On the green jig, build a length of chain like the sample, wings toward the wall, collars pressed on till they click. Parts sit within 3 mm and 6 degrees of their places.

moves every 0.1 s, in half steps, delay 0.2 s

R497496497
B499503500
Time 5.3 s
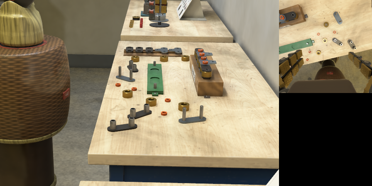C520 R517572648499600499476499403132e428451666

B498510500
R497498503 B496521500
B494531500
B491540500
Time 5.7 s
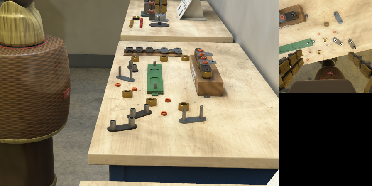C520 R517572649499600500476499403132e428451667

B490548500
B489553500
B488555500
B488555500
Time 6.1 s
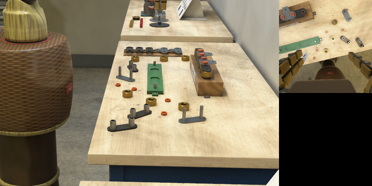C520 R518572668499600499476499403132e428451683

B489553500
B490548500
B491541500
B493532500
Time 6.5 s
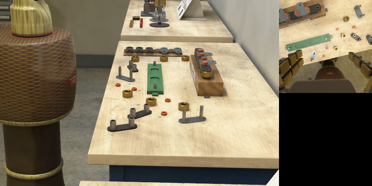C520 R519572690499600499476499403132e429451705

B495522500
B498511500
hold
hold
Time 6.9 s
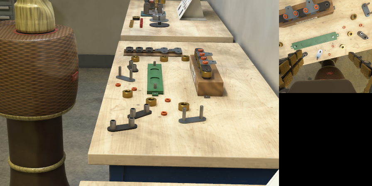C520 R519572702499600499476499403132e430451718

hold
R496496504
hold
hold
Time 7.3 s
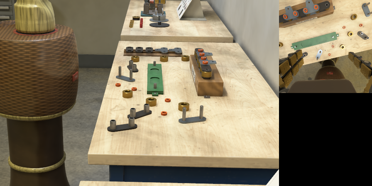C520 R519573701499600499476499403132e430451719

hold
hold
hold
hold
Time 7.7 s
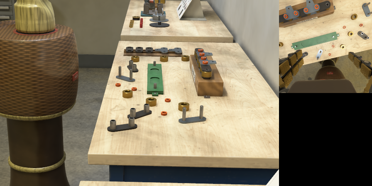C520 R519572702499600499476499403132e430451719

R482514510500490500460
R466534522500480500460
R450554532500470500460
R447558535501464499500
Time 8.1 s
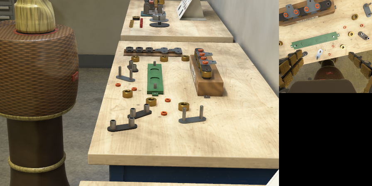C520 R517575703499600499480499402132e429451719

R445564535501460499500
R449562534501460499500
R452562531500460500463
R456562529500460500500
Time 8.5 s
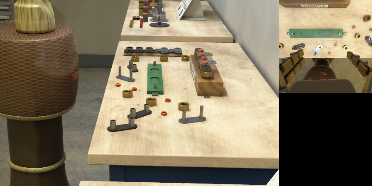C520 R507587711499600499505499400122e427451721

R457562528501460499500
R459562527501460499500
R460564525501458499500
R462568524500458500500
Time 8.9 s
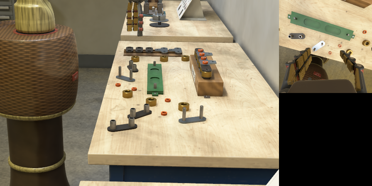C520 R499600717500600499533499406089e429453723

R463574522500460500500
R469578520501460499500
R473586515501460499500
R477588511501462499500
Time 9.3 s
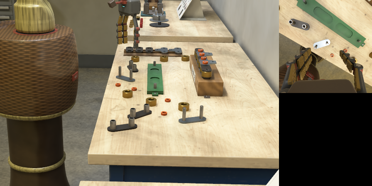C520 R492615722500600499559499419089e435457724

R484578507501474499500
R493558501501488499500
R496530499500496500500
hold
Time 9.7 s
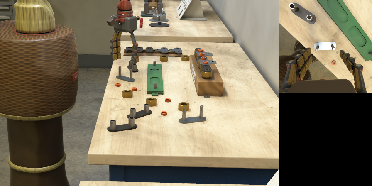C520 R489632725500600500575500434089e448465725

hold
hold
R499498499
hold
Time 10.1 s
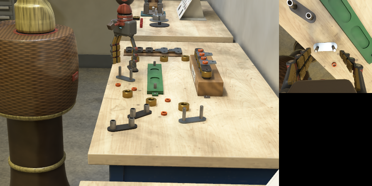C520 R488635724500600500576500435089e451468725

hold
R497496497
R497494497
hold
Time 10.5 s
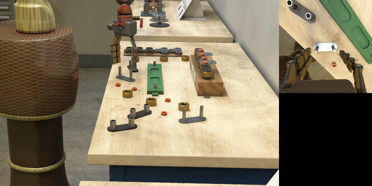C520 R489635724500600500576500435089e451468725

hold
hold
R500510503
R501524507
R500536506
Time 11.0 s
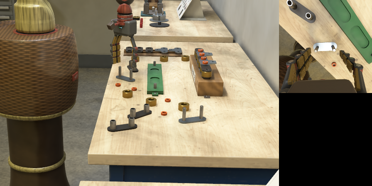C520 R489635724500600500576500435089e451468725

R500538503
R497532500
R496522499501500499475
R497510497
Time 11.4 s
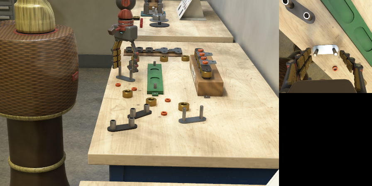C520 R489642725499600500576500435089e457473726

hold
R499496499
hold
hold
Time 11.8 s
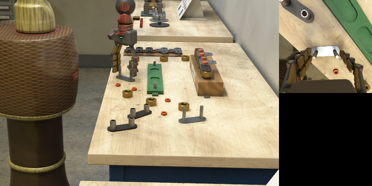C520 R489645725500600500576500435089e459475725

hold
hold
hold
hold
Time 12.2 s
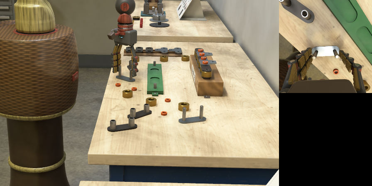C520 R489645725500600500576500435082e459475725

hold
hold
R499494499
R501474496500506500500
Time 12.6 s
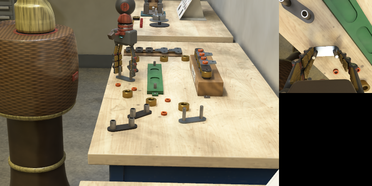C520 R489645725500600500576500435073e459475725

R510454493500516500500
R531448480500532500500
R551460469500546500500
R567476462500554500500
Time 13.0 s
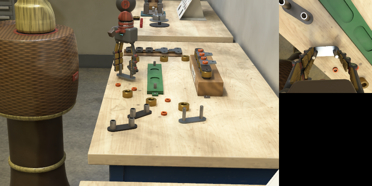C520 R490641725500600500573500432073e456472725

R570488462500556500500
R567494462500556500500
R564494462499556499500
R564498462500556497500
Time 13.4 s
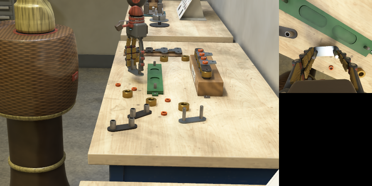C520 R502636718499600500545501411073e458472721

R561506462500552497500
R550516471499538499500
R530524482500524500500
R511518492499512499500
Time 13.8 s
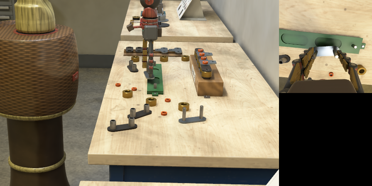C520 R515637711500600500508500400073e464476717

hold
hold
hold
hold
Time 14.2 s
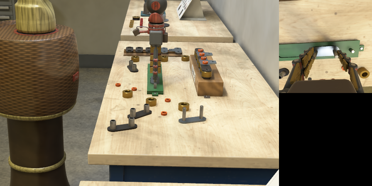C520 R520641708500600500496500400073e468480716

hold
hold
R499496504
R500496506
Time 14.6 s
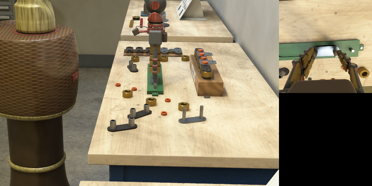C520 R520640708500600500496500400073e468480716

R500500506
R499504501
R497508500
R499506499
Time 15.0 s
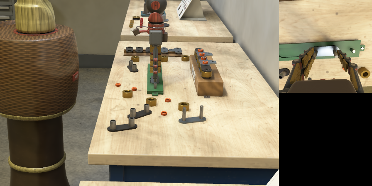C520 R520641709500600499496499400073e468480716

hold
R497496500
hold
hold
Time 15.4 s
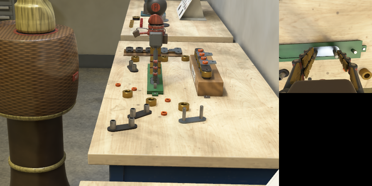C520 R520642710500600500496500400073e469481716

R499496499
hold
hold
R499496499500500500510
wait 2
R499496499501498499500
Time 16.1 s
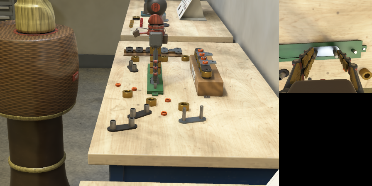C520 R520642710500600500496500400073e469481716

hold
R497498497500500500500
R496494499
R497470500
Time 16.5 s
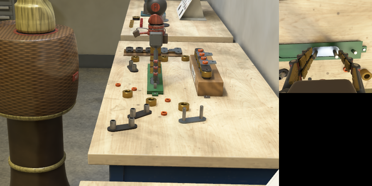C520 R520642710500600500497500400083e469481716

R500440494500502500506
R507426462500512500500
R516432422500526500500
R532456384501538501500
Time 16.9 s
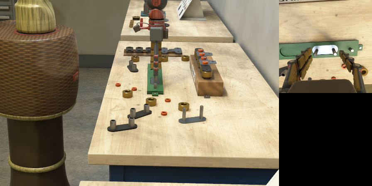C520 R521635709500600500496500400089e466478717

R540480364501546501500
R541496356500550500500
R539498357499552499500
R538496359499554499500
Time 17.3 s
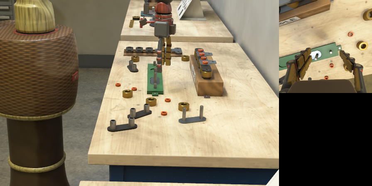C520 R527628686500600501469501405089e464476707

R538496359499556501500
R536498357499556501500
R539498357497554500500
R539500357499552499500
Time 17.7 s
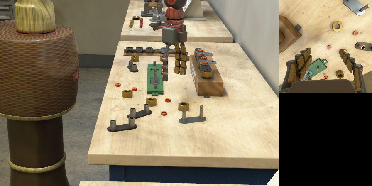C520 R535628658499600501436500423089e468483692

R540500359499552499500
R538506364499548499500
R535514376497542500500
R525528408497530500500
